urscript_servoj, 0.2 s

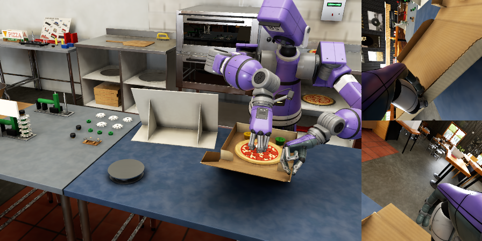R joints 128 24 -102 68 75 -65 54, 689 -116 1080, 0 -1 -100, 100 -9 0, 47, tips -18 -20 111, 20 41 116, 5 43 114, -11 42 111. L joints 81 33 -61 97 66 -46 -63, 594 2 961, 70 -12 -70, 17 98 1, 0, tips 15 -41 124, 21 -53 124, 6 -53 125, -10 -42 56. Torso joints 443. Base. Camera 1591 -199 1570, -90 -17 -41, -20 98 1
servoj([2.2422, 0.4181, -1.7823, 1.1807, 1.3005, -1.1347, 0.9417]) # right
rq_move(129) # right
set_thumb([-0.018, -0.020, 0.111]) # right
set_index([0.020, 0.041, 0.116]) # right
set_middle([0.005, 0.043, 0.114]) # right
set_ring([-0.011, 0.042, 0.111]) # right
servoj([1.4104, 0.5800, -1.0641, 1.6983, 1.1477, -0.7949, -1.0967]) # left
rq_move(255) # left
set_thumb([0.015, -0.041, 0.124]) # left
set_index([0.021, -0.053, 0.124]) # left
set_middle([0.006, -0.053, 0.125]) # left
set_ring([-0.010, -0.042, 0.056]) # left
set_torso([0.443])
set_base([0.000, 0.000, 0.0000])

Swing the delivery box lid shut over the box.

servoj([2.1959, 0.3933, -1.7528, 1.0922, 1.3352, -1.0671, 0.7783]) # right
rq_move(130) # right
set_thumb([-0.019, -0.022, 0.109]) # right
set_index([0.020, 0.042, 0.116]) # right
set_ring([-0.011, 0.041, 0.111]) # right
servoj([1.3884, 0.6124, -1.0528, 1.7749, 1.0825, -0.7704, -1.0573]) # left
set_thumb([0.020, -0.078, 0.101]) # left
set_index([0.019, -0.035, 0.115]) # left
set_middle([0.004, -0.033, 0.113]) # left
set_base([0.000, 0.000, 0.0003])
